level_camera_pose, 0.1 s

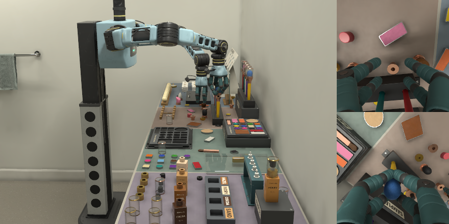R 237 441 1922, 1 100 0, -66 1 75, 0, tips 20 -4 130, 19 6 132, -19 4 130, -19 -6 131. L 172 534 2137, 0 100 0, 19 0 98, 37, tips 19 26 131, 19 -27 131, -19 -27 131, -19 27 131. Base. Camera 1424, 0 27 96, 100 2 0
R559610730501600500434501575000t500500500i500500500m500500500r500500500 L543633784500600500519500598037t500500500i500500500m500500500r500500500 B500500500

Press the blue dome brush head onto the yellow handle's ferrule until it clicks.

R559614730501600499434501575000t498520488i500468478m500473481r500529480
